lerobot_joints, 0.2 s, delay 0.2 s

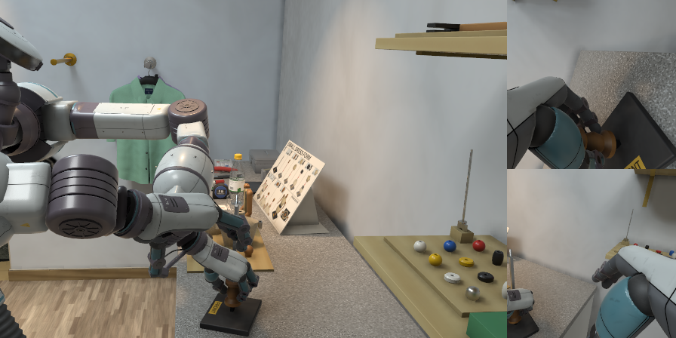R joints -17 98 40 98 140 -44 -22, 680 -447 324, 9 52 -85, 88 35 31, 119, tips 21 -14 152, 30 130 154, 6 130 155. L joints 116 4 -111 95 50 -94 77, 712 -114 74, 10 53 -84, -99 14 -3, 24, tips 21 -35 153, 34 -79 155, 9 -79 154. Torso joints 494. Base. Camera 804 -1164 660, -5 97 -25, 100 7 5
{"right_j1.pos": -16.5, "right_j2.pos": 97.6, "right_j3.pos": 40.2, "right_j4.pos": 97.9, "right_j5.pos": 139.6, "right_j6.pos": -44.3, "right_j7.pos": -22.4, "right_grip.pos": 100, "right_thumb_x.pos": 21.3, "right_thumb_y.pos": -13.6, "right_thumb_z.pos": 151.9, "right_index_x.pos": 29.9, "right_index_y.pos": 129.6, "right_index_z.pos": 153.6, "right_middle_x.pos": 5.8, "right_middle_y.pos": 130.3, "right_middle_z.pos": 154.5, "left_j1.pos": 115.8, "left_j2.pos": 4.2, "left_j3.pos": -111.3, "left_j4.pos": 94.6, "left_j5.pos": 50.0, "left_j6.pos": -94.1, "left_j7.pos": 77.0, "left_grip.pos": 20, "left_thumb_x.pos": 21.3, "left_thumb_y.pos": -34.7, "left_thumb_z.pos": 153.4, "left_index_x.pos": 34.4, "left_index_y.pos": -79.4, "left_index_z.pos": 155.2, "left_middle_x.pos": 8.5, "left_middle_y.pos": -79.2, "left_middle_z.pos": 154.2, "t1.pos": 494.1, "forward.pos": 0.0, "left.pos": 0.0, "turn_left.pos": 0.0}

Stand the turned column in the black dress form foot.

{"right_j1.pos": -16.6, "right_j2.pos": 97.6, "right_j3.pos": 40.1, "right_j4.pos": 97.9, "right_j5.pos": 139.7, "right_j6.pos": -44.3, "right_j7.pos": -22.4, "right_grip.pos": 100, "right_thumb_x.pos": 21.2, "right_thumb_y.pos": -13.5, "right_thumb_z.pos": 151.9, "right_index_x.pos": 30.0, "right_index_y.pos": 129.5, "right_index_z.pos": 153.6, "right_middle_x.pos": 5.7, "right_middle_y.pos": 130.2, "right_middle_z.pos": 154.5, "left_j1.pos": 114.1, "left_j2.pos": 3.9, "left_j3.pos": -112.3, "left_j4.pos": 93.9, "left_j5.pos": 48.4, "left_j6.pos": -93.3, "left_j7.pos": 77.8, "left_grip.pos": 8, "left_thumb_x.pos": 23.0, "left_thumb_y.pos": -51.1, "left_thumb_z.pos": 149.3, "left_index_x.pos": 32.4, "left_index_y.pos": -69.0, "left_index_z.pos": 152.1, "left_middle_x.pos": 8.3, "left_middle_y.pos": -73.8, "left_middle_z.pos": 152.0, "t1.pos": 494.2, "forward.pos": 0.0, "left.pos": 0.0, "turn_left.pos": 0.0}
